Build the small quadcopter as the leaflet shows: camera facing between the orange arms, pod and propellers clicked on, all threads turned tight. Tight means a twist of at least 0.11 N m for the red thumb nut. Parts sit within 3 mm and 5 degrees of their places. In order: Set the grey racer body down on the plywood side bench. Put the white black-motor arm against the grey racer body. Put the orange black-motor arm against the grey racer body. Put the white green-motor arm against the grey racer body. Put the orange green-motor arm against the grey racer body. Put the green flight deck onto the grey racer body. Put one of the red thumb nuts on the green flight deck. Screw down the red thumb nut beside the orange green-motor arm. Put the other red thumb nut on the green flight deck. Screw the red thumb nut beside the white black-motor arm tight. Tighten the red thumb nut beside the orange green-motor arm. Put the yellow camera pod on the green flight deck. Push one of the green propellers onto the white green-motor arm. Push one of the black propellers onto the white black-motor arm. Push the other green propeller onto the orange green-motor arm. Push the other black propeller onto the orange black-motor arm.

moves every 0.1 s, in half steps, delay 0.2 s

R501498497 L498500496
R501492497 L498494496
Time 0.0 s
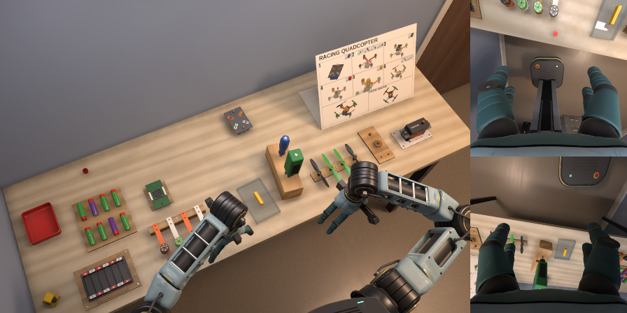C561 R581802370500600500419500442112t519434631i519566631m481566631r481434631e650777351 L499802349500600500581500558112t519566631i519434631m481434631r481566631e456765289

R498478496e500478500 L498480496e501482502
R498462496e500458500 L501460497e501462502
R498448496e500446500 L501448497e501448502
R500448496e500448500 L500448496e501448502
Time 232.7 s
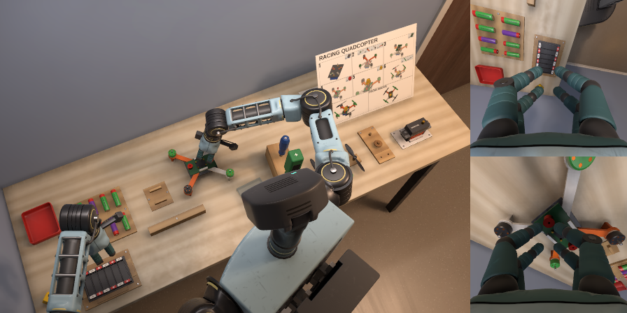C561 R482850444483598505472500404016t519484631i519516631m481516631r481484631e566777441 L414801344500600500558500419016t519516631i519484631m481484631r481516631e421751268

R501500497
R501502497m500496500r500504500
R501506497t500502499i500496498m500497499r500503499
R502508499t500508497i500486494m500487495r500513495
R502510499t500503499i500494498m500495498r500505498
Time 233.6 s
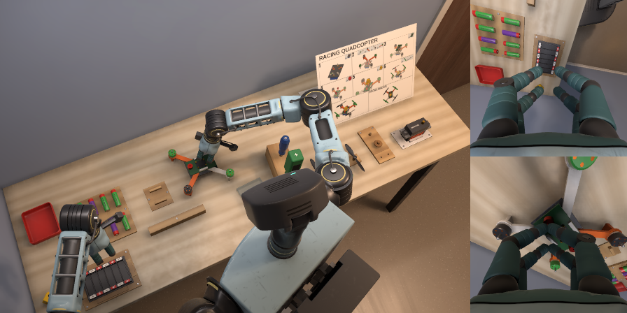C561 R482852444483598505472500404000t519492628i519505628m481506629r481494629e565778441 L414801344500600500558500419016t519516631i519484631m481484631r481516631e421751268

R500524500t500513494i500481489m500478488r500522488
R500526500498502501500t500515493i500478487m500477486r500523486
R500524500498510501500t500514494i500480488m500479488r500521488
R503524503499524503500t500513495i500481489m500480488r500520488
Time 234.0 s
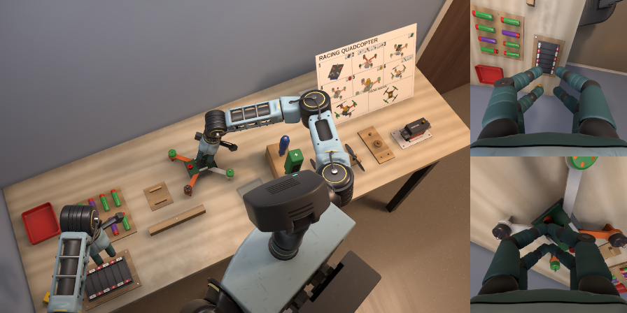C561 R482852444484599505472500404000t519493628i519504628m481505629r481495629e564778441 L414801343500600500558500419016t519516631i519484631m481484631r481516631e421751268

R504524505499540503500
R505524507499552503500t500512495m500481488
R504524505499552503500t500509497i500486493m500485492r500515492
R504524505499544503500t500508498i500488494m500487493r500513493
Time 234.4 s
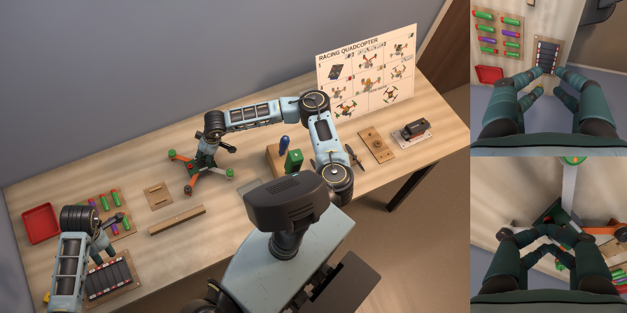C561 R482852445486599508451500413000t518493628i519503627m481505629r481495629e564778441 L414801343500600500558500419016t519516631i519484631m481484631r481516631e421751268

R503524501499528503500t501508497i500486493m500486492r500514492
R502522499t501509496m500484491r500516491
R503516497t501510496i500484491m500483490r500517490
R503508497t501511496i500483491m500482490r500518490
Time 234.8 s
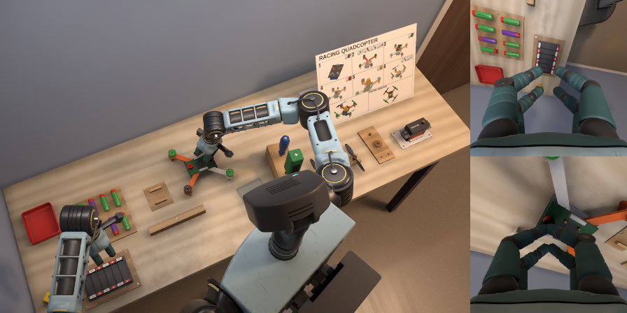C561 R482852446487599510439500421000t518493628i519503627m481505629r481495629e563779441 L414801343500600500558500419016t519516631i519484631m481484631r481516631e421751268

R505502496t501512496m500481489r500519489
R505498496t501513495i500481489m500480488r500520488
Rt500513494i500480488m500479487r500521487
Rt500512495i500482490m500482489r500519489
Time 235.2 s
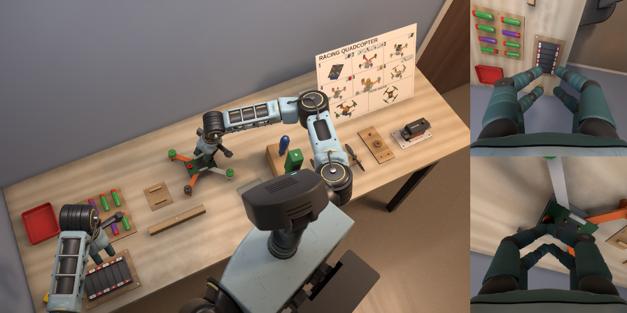C561 R482852446487599510438500421000t518493628i519504628m481505629r481495629e564779441 L414801344500600500558500419016t519516631i519484631m481484631r481516631e421751268

Rt500496503i500507503m500505503r500495503
hold
Rm500505502r500495502
hold
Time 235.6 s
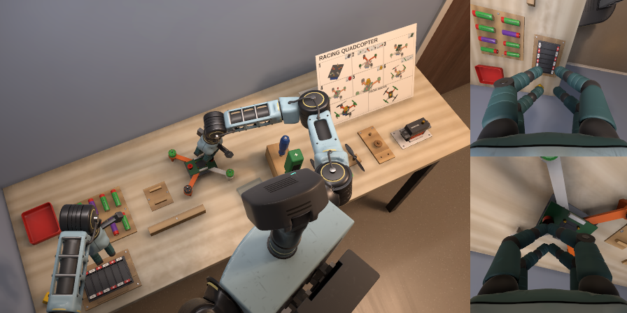C561 R483851445486599510438499421000t518493630i519507630m481508630r481492630e565779441 L414801344500600500558500419016t519516631i519484631m481484631r481516631e421751268

R503500501t501496502
R503498501t501495502
hold
Rt500495501
Rt500499500
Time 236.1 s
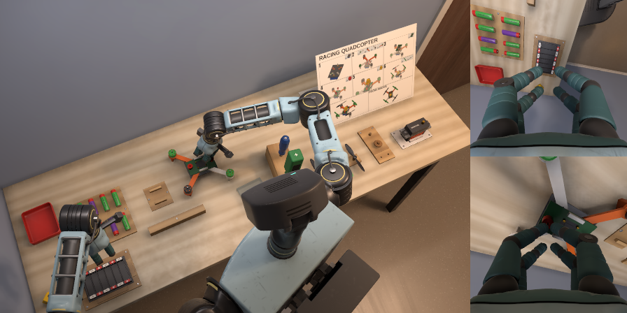C561 R483851445486599510438499421004t519490631i519510631m481510631r481489631e565778441 L414801344500600500558500419016t519516631i519484631m481484631r481516631e421751268

R502494499t500501499
R502474499t500502499
R504448498
R508412499499500498500
